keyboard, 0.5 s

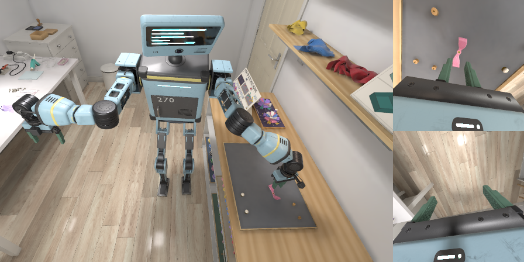R -648 742 653, 0 100 0, 100 0 1, 110. L 496 886 550, 0 100 1, -97 0 -25, 30. Base. Camera 969, 6 69 72, 100 -8 0

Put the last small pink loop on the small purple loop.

L> a3 f27 s6 e1
